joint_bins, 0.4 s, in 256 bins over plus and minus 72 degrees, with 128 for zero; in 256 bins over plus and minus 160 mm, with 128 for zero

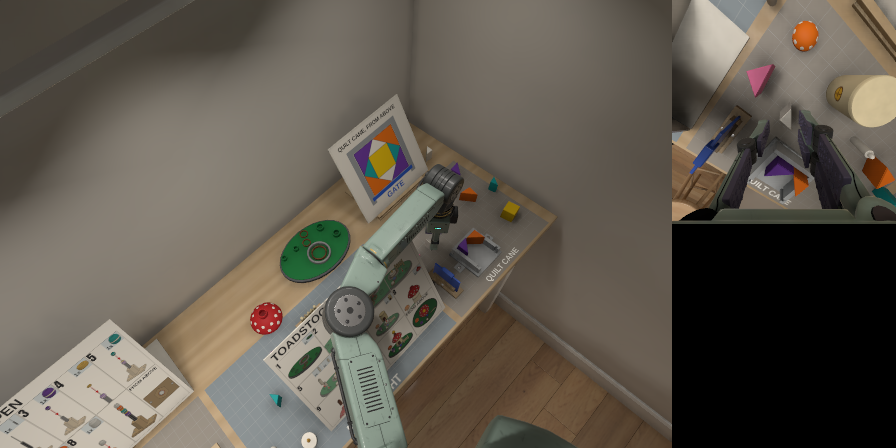R joints 33 104 97 65 74 90 -126, 492 -580 74, 0 0 -100, 49 -87 -1, 37. Torso joints 612. Base. Camera 288 -38 1119, 37 -36 -86, -81 -58 -11

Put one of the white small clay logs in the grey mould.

133 140 155 129 105 111 134 78 128 128 128 128
